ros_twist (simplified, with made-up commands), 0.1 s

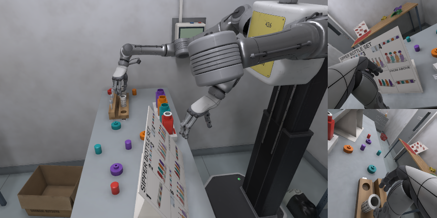R 715 -399 134, 0 0 -100, 50 87 0, 51, tips 13 17 134, 26 85 135, 7 85 136, -11 43 71. L 403 139 207, 0 0 -100, -94 -34 0, 104, tips 9 10 133, 25 -112 135, 6 -113 135, -11 -113 131. Base. Camera 623 790 696, -12 -85 -51, -99 14 1

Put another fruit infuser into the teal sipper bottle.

right_twist: {linear: {x: -0.001, y: 0.001, z: -0.108}, angular: {x: 0.00, y: 0.00, z: 0.00}}
right_gripper: {position: 0.051}
right_thumb: {thumb_x: 0.000, thumb_y: 0.000, thumb_z: 0.000}
right_index: {index_x: 0.000, index_y: 0.000, index_z: 0.000}
right_middle: {middle_x: 0.000, middle_y: 0.000, middle_z: 0.000}
right_ring: {ring_x: 0.000, ring_y: 0.000, ring_z: 0.000}
left_twist: {linear: {x: 0.000, y: 0.000, z: 0.000}, angular: {x: 0.00, y: 0.00, z: 0.00}}
left_gripper: {position: 0.104}
left_thumb: {thumb_x: 0.000, thumb_y: 0.000, thumb_z: 0.000}
left_index: {index_x: 0.000, index_y: 0.000, index_z: 0.000}
left_middle: {middle_x: 0.000, middle_y: 0.000, middle_z: 0.000}
left_ring: {ring_x: 0.000, ring_y: 0.000, ring_z: 0.000}
cmd_vel: {linear: {x: 0.000, y: 0.000}, angular: {z: 0.00}}
